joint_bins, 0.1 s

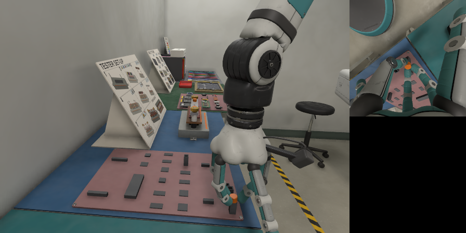R joints -47 35 114 0 30 28, 388 346 42, 0 0 -100, 95 31 0, 13, tips 0 -13 148, 113 -36 129, 9 12 148, -9 12 148, -113 -37 129. Torso joints 694. Camera 358 720 322, 37 -87 -32, -92 -40 2

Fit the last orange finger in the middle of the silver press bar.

128 127 128 128 129 128 0 128 128 128 128 128 128 128 128 128 128 128 128 128 128 128 128
